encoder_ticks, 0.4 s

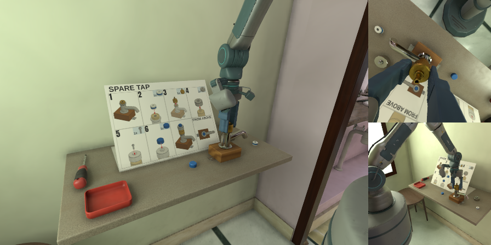R joints 12 43 102 1 34 -31, 577 -113 122, 1 0 -100, -33 95 0, 41. Torso joints 262. Base. Camera 98 324 381, 82 -46 -36, -48 -88 2
2183,2539,3208,2055,2437,1691,41,262,0,0,2048

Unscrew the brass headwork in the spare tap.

2200,2532,3225,2055,2435,1130,31,262,0,0,2048
